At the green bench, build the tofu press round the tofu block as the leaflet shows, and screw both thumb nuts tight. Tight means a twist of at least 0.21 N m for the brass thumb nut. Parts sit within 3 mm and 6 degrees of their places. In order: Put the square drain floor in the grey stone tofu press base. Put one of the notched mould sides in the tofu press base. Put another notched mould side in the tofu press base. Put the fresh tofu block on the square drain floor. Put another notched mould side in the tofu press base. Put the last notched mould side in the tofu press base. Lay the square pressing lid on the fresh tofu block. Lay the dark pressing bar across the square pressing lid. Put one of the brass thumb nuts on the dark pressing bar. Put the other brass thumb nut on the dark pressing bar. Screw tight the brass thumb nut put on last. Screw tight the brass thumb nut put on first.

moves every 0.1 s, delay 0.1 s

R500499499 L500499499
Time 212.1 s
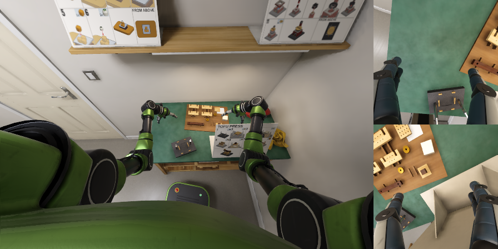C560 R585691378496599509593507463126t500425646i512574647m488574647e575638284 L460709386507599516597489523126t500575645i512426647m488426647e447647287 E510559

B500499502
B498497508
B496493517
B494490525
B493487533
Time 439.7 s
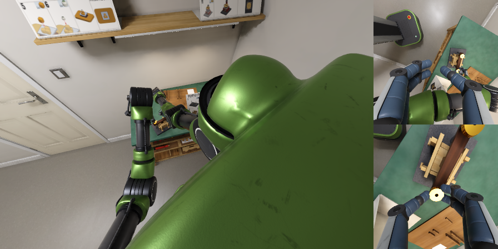C558 R458711406495600504417493556018t500482645i512517646m488517646e488623344 L450636345501600499442501582016t500517646i512484646m488484647e460628259 E446557

R498498497499556500500
R498497497500556501500
R498498497500557501500
R498498498500557501500
R498498498500557502500t500514495i500492498m500490497
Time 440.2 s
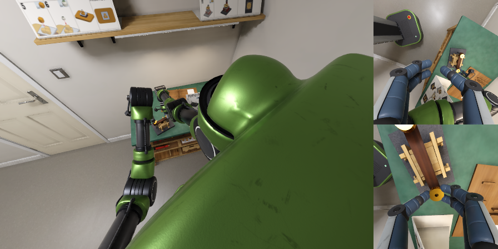C558 R458711406499600507472493596018t500482645i512517645m488517646e490619348 L450636345501600499442501582016t500517646i512484646m488484647e460628259 E446557

R498497498500557502500
R498497499500557502500
R498498499500556502500t500513495
R498498499500556501500i500492497
R498498499501556501500
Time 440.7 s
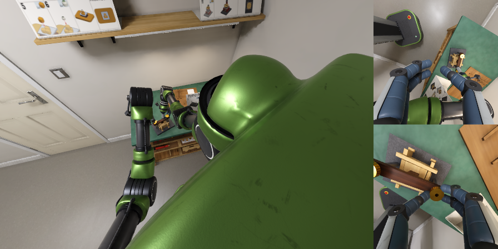C558 R458711406505600505554493584018t500482645i512518646m488517646e499630341 L450636345501600499442501582016t500517646i512484646m488484647e460628259 E446557

R498498500501557501500t500512496i500493498m500491497
R498498500501557501500
R499498500500557501500t500511496
R499498500500556501500i500493498
R500498500501556501500
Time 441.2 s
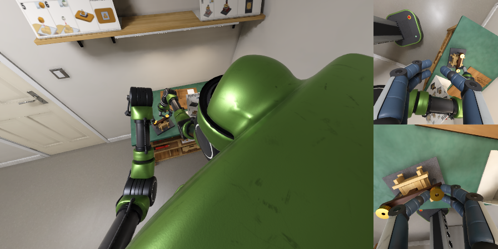C558 R458711407507600501596493528018t500482645i512518646m488517646e504638333 L450636345501600499442501582016t500517646i512484646m488484647e460628259 E446557

R500498500501555501500
R500498500501554500500i500494498
R500498500501552500500t500510497m500491497
R500498500501549500500
R500498499501546501500
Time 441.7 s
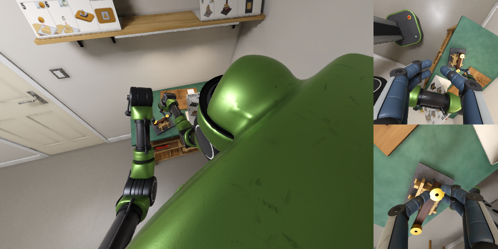C558 R458711407507600496586492449019t500482645i512518646m488517646e506644322 L450636345501600499442501582016t500517646i512484646m488484647e460628259 E446557

R500498499501538501500
R500498499501530500500
R500498499501518500500t500509497i500494498m500492497
hold
Rt500508497
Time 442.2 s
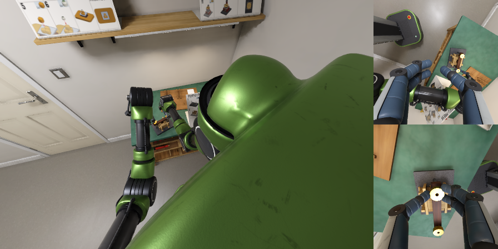C558 R458711407504600495560493421019t500482645i512518646m488518647e506645319 L450636345501600499442501582016t500517646i512484646m488484647e460628259 E446557

R500498498500501500500i500494498
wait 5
R500497498
hold
hold
Rt500507498i500496499m500494498
Rt500502499i500498499m500498499
Rt500499500i500501500m500501500
Rt500498500i500502500m500502500
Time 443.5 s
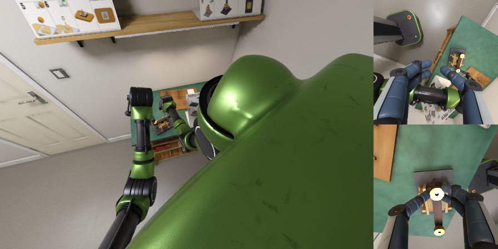C558 R458710407504600495560493420021t500481645i512519646m488518647e506645319 L450636345501600499442501582016t500517646i512484646m488484647e460628259 E446557

Rt500497500i500503500m500503500
Rt500496500i500504500m500504500
Rt500493500i500507500m500507500
Rt500494500i500505500
hold
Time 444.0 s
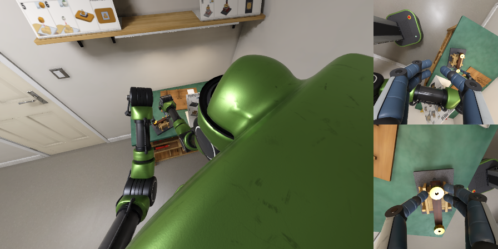C558 R457710407504600495560493420034t500474645i512526647m488525647e506645319 L450636345501600499442501582016t500517646i512484646m488484647e460628259 E446557

Rt500498500
R501499498500499500500m500501500
R500499498500494500500
R500498498500486500500
R500498498500475500500
R500498498500465500500
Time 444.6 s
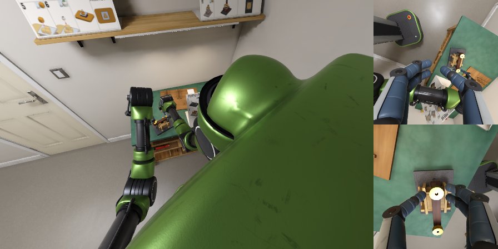C558 R458710407505600495566493426037t500472645i512527647m488527647e506645320 L450636345501600499442501582016t500517646i512484646m488484647e460628259 E446557

R500499498500457500500
R500499498500453500500
R499499498500449500500
R499498498500447501500
R499498498500445501500
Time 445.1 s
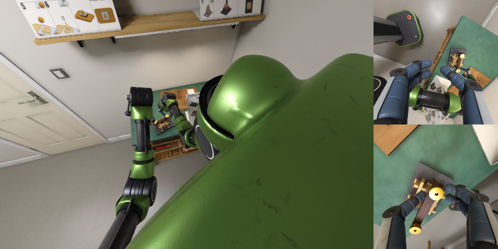C558 R457710406508600498597492477038t500472645i512527647m488527647e506642325 L450636345501600499442501582016t500517646i512484646m488484647e460628259 E446557

R500498498500444501500
R500498497499444501500
R500498497499444500500
R501498497499444500500
R501498497499444500500
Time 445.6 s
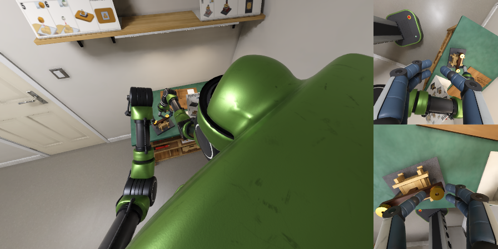C558 R458710406507600504586492551038t500472645i512527647m488527647e502635335 L450636345501600499442501582016t500517646i512484646m488484647e460628259 E446557

R501498497499444500500
R501498497499444500500
R501498498499444500500
R501498498499444500500
R501498498499444500500
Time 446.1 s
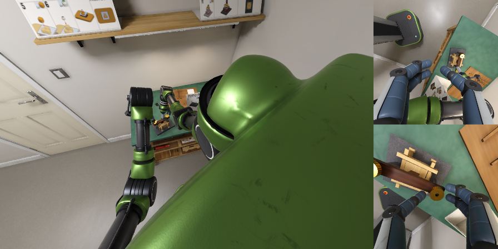C558 R458710406502600507525493596038t500472645i512527647m488527647e496625345 L450636345501600499442501582016t500517646i512484646m488484647e460628259 E446557

R501497497500444500500
R502497497500444500500
R502497497500444500500
R502498497499444500500
R502498498500444500500
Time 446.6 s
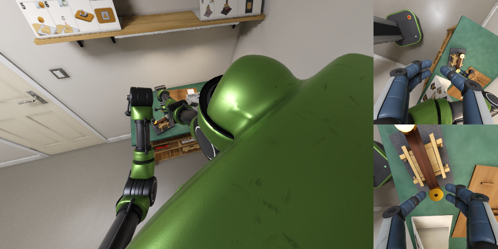C558 R458710406496600506450493587038t500472645i512527647m488527647e490621346 L450636345501600499442501582016t500517646i512484646m488484647e461628259 E446557

R501498498500444499500
R501498498500443499500
R501498498500443499500
R501498498500444499500
R501498499500444500500
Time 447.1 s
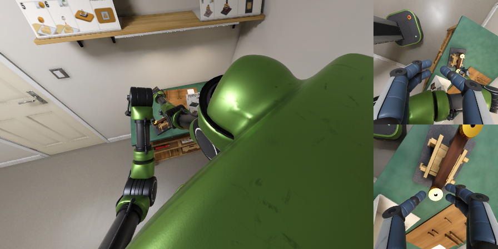C558 R458710406493600501404493526038t500472645i512527647m488527647e490628339 L450636345501600499442501582016t500517646i512484646m488484647e461628259 E446557

R501498499500444500500
R501499499501444500500
R501499499501444500500
R501499499501444500500
R500498499501444500500
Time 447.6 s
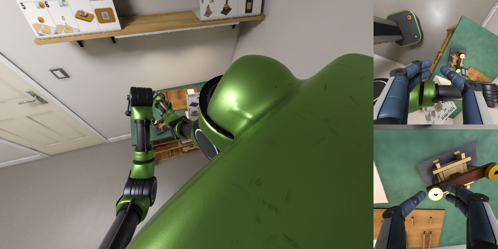C558 R458710407493600496413492451038t500472645i512527647m488527647e495637328 L450636345501600499442501582016t500517646i512484646m488484647e461628259 E446557

R500498499501444500500
R500499499501444500500
R500499499501446500500
R500499499501447500500
R499498499501450500500
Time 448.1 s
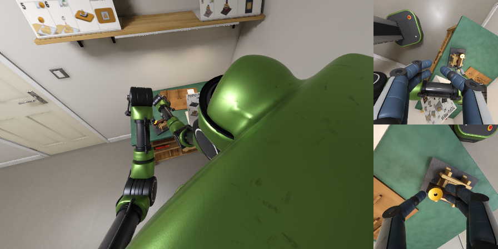C558 R458710407498600492464492407038t500472645i512527647m488527647e500642322 L450636345501600499442501582016t500517646i512484646m488484647e460628259 E446557

R499498500501453500500
R500499499501461501500
R500499499501470501500
R500499499501482501500
hold
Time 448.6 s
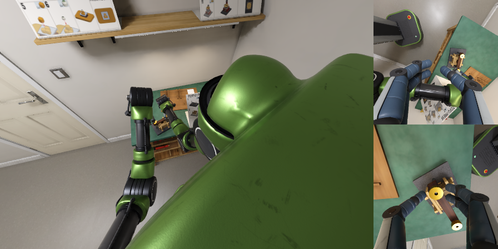C558 R458710407502600493524493403038t500472645i512527647m488527647e504645319 L450636345501600499442501582016t500517646i512484646m488484647e460628259 E446557

hold
R501499499500499500500
hold
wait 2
R500499498t500508500i500492500m500495500
R500500498t500510500i500490500
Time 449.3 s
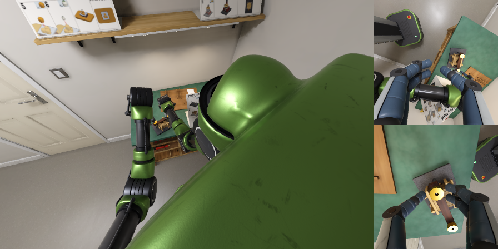C558 R458710407502600493532493405037t500472645i512527647m488527647e505645319 L450636345501600499442501582016t500517646i512484646m488484647e460628259 E446557

Rt500505500i500495500m500495500
R500500498500501500500t500504500i500495500m500495500
R501499498500506500500t500499500i500499500m500495500
R501499498500514500500t500504499i500497499m500498499
R501499498500525500500t500511496i500492497m500494497
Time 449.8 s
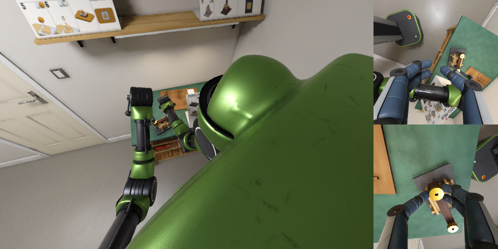C558 R458710407502600493529493405023t500479646i512519647m488519647e505645319 L450636345501600499442501582016t500517646i512484646m488484647e460628259 E446557

R501499498500536500500t500518493i500487495m500489496
R501499498500543500500i500487495m500489496
R501499498500548499500t500517493
R501498497500552499500m500491497
R501498497501554499500
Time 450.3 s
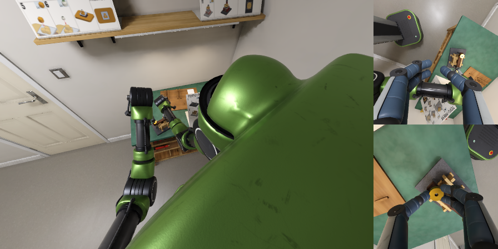C558 R458711407498600492478492403018t500482645i512517646m488516645e501643321 L450636345501600499442501582016t500517646i512484646m488484647e460628258 E446557

R501498497501556499500
R501498497501556499500i500488496
R501498497500557499500
R501498496500557500500
R501498496500557500500
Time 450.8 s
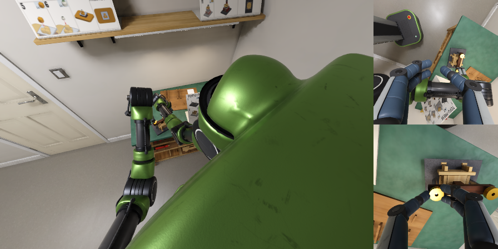C558 R458711407494600496417493445018t500482644i512517646m488517645e494637329 L450636345501600499442501582016t500517646i512484646m488484647e460628259 E446557

R501498496499557500500
R500498496499556499500
R500498496499556499500
R499498496499556499500
R499498496499557500500
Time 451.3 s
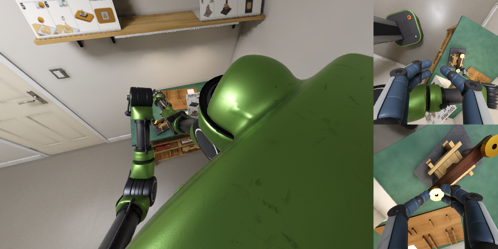C558 R459711406493600502402493519018t500482644i512517646m488517645e489627339 L450636345501600499442501582016t500517646i512484646m488484647e460628259 E446557

R499498496499557500500
R499498496500557501500
R499498496500556500500
R499498496500556501500
R498497496499556501500
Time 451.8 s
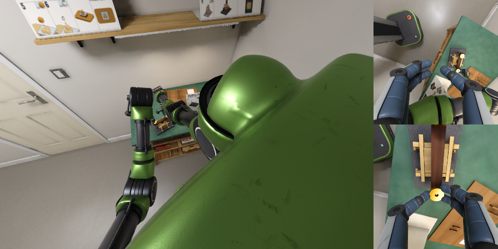C558 R458711406497600507444493583018t500482644i512517646m488517645e490621347 L450636345501600499442501582016t500517646i512484646m488484647e460628259 E446557

R498498497499556501500
R498498497499556501500t500515494
R498498497500556501500
R498498498500556501500
R498498498500556501500
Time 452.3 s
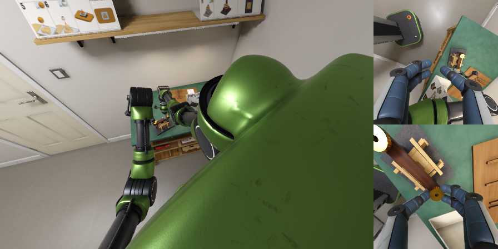C558 R458711406502600507518493598018t500482644i512517646m488517645e496627344 L450636345501600499442501582016t500517646i512484646m488484647e460628259 E446557

R498498498500557501500
R498498498500557501500
R499498499500556501500
R499498499500556501500
R499498499501556500500
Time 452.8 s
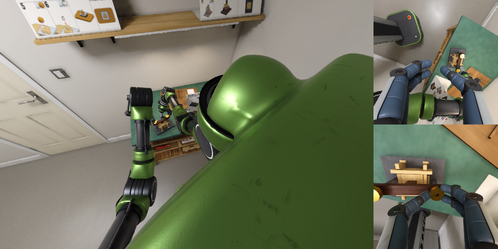C558 R458711406506600504582493557018t500483644i512518646m488517645e503636335 L450636345501600499442501582016t500517646i512484646m488484647e460628259 E446557

R499498499501556500500t500512496i500489496m500491497
R499498499501556500500t500508497i500491497m500494498
R500498499501555501500t500510497i500490497m500492498
R500498499501554501500t500512496i500489496m500491497
R500498499501552501500t500514495i500487495m500490496
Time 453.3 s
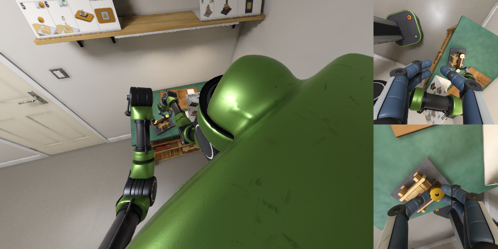C558 R457711406508600498598492484019t500482645i512518646m488518646e506643325 L450636345501600499442501582016t500517646i512484646m488484647e460628259 E446557

R500498499501550500500t500513495
R501498499501546500500i500488496
R500498499501538500500t500512495m500491497
R500498499501530500500
R500498498501519500500
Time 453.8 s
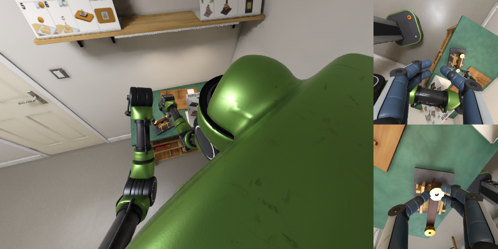C558 R458711407504600495569493428018t500482645i512518646m488517645e506645319 L450636345501600499442501582016t500517646i512484646m488484647e460628258 E446557

hold
hold
hold
hold
hold
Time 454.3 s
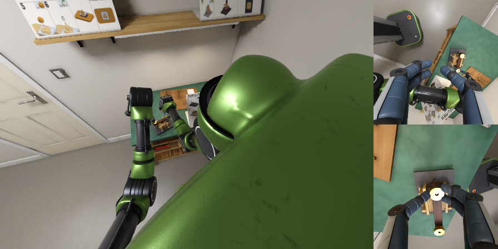C558 R457711407503600495560494420018t500482644i512518646m488517645e506645319 L450636345501600499442501582016t500517646i512484646m488484647e460628259 E446557

Rt500506498i500494498m500496498
Rt500501500i500499500m500499500
Rt500499500i500501500m500502500
Rt500497500i500503500m500503500
Rt500496500i500504500m500504500
Rt500493500i500507500m500506500
Ri500507500m500506501
Rt500495500i500504500
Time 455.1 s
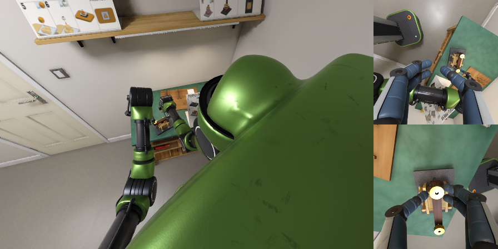C558 R457710407504600495560494420033t500475645i512526647m488524646e506645319 L450636345501600499442501582016t500517646i512484646m488484647e460628259 E446557

Rm500503501
hold
R501498498500496499500
R500498498500490499500
R500498498500480500500
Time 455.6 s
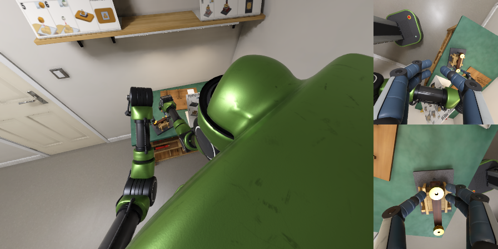C558 R458710407505600495563493423038t500472645i512527647m488526647e506645319 L450636345501600499442501582016t500517646i512484646m488484647e460628259 E446557

R500499498500470500500
R500499498500461500500
R500499498500455500500
R500499498500451501500
R499498498500448501500
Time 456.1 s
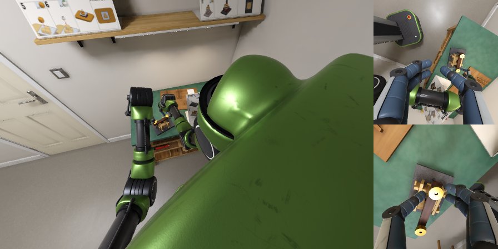C558 R458711406507600497590492457038t500472645i512527647m488526647e506644322 L450636345501600499442501582016t500517646i512484646m488484647e460628259 E446557

R499498498499446501500
R500498498499444500500
R500498498500444500500
R500498497500444501500
R500498497500444501500
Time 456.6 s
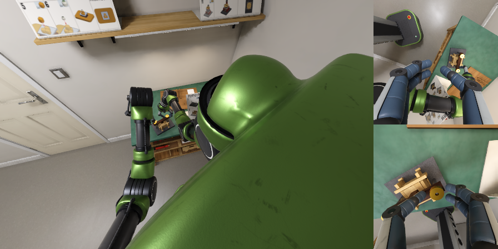C558 R458711406507600503592492537038t500472645i512527647m488526647e504638332 L450636345501600499442501582016t500517646i512484646m488484647e460628259 E446557

R501498497499444501500
R501498497499444500500
R501498497499444500500
R501498497499444500500
R501498498499444500500
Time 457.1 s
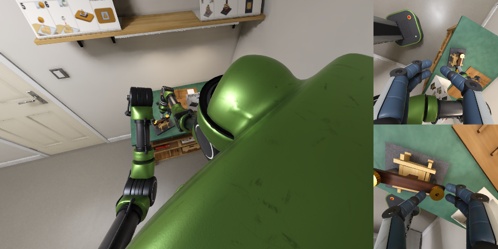C558 R458711406503600507539492592038t500472645i512527647m488526647e498629342 L450636345501600499442501582016t500517646i512484646m488484647e460628259 E446557

R501498498499444500500
R501497497500444500500
R501497497500444499500
R502497497500444499500
R502497498500443499500
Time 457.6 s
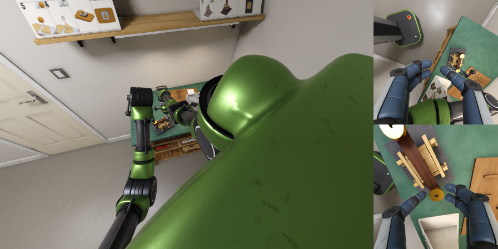C558 R458710406497600507464492593038t500472645i512527647m488526647e491621347 L450636345501600499442501582016t500517646i512484646m488484647e461628259 E446557

R502498497499443499500
R502498498500444500500
R501498498500444500500
R502499498500444499500
R501498499500444499500
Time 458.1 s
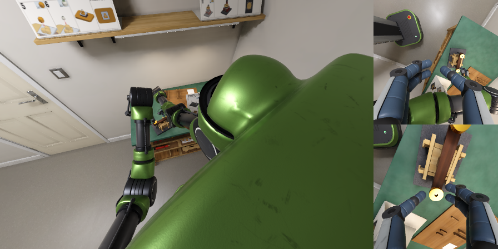C558 R459710406493600503412492548038t500472645i512527647m488526647e489624343 L450636345501600499442501582016t500517646i512484646m488484647e461628259 E446557

R501498498500444499500
R501498499500444499500
R501499498500444500500
R501499499501444500500
R501499499501444500500
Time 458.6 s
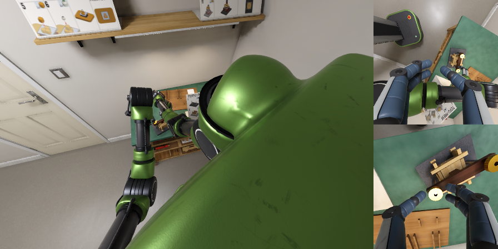C558 R459710406493600497407492465038t500472645i512527647m488526647e493635331 L450636345501600499442501582016t500517646i512484646m488484647e461628259 E446557

R500498499501444500500
R500498499501444500500
R500499499501444500500
R500499499501445500500
R500499499501446500500
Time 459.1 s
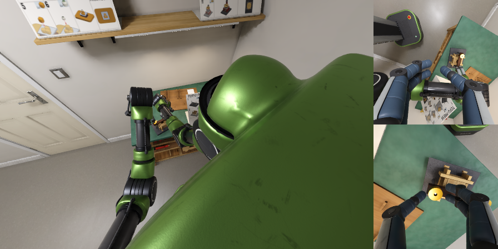C558 R458710407497600493458492410038t500472645i512527647m488526647e499642322 L450636345501600499442501582016t500517646i512484646m488484647e460628259 E446557

R499498499501449500500
R499499499501451500500
R500499499501457500500
R500499500501465501500
R500499500501476501500
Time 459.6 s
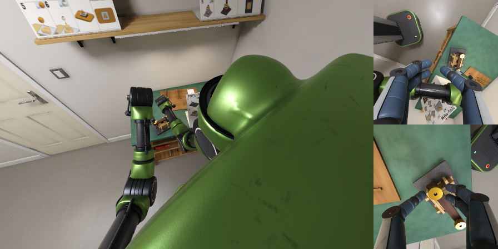C558 R458710407502600493521493402038t500472645i512527647m488526647e504645319 L450636345501600499442501582016t500517646i512484646m488484647e460628259 E446557

R500499499500486500500
R501499498500494500500
hold
hold
hold
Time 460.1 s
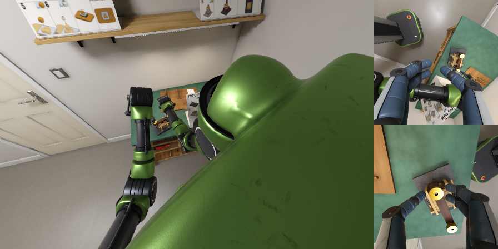C558 R458710407503600493533493406038t500472645i512527647m488526647e505645319 L450636345501600499442501582016t500517646i512484646m488484647e460628259 E446557

hold
hold
R500499499
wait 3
Rt500503501i500496500m500496500
Rt500510501i500490500m500495500
R501499499i500495500m500495500
Rt500506500i500495500m500495500
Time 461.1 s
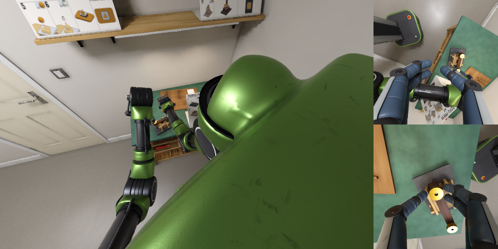C558 R458711407503600493532493406025t500479646i512521647m488522647e505645319 L450636345501600499442501582016t500517646i512484646m488484647e460628259 E446557

Rt500501499i500496500m500495500
Rt500505498i500497499m500498499
Rt500510496i500494498m500495498
Rt500515495i500491497m500492497
Rt500515494i500490496m500492497
Rt500515494i500489496m500492497
R500498498500501500500
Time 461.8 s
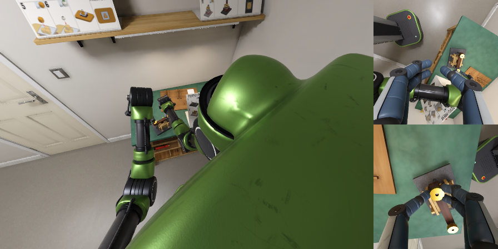C558 R458711407503600493532493406019t500482645i512519646m488518646e505645318 L450636345501600499442501582016t500517646i512484646m488484647e461628259 E446557

R500498498500507500500t500513495i500490497
R501498498500514500500
R501498498500526500500
R501498498500535500500
R501498497500544500500
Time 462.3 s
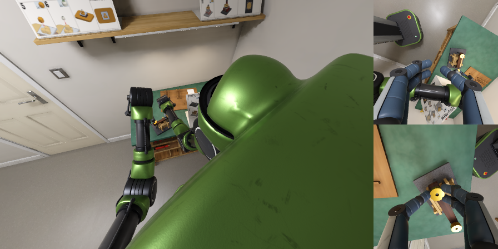C558 R458711407501600493516493402019t500482645i512518646m488518646e504645319 L450636345501600499442501582016t500517646i512484646m488484647e460628259 E446557

R501498497500548500500
R501498497501552500500
R501498497501554499500
R501498497501556499500
R501498497500557499500
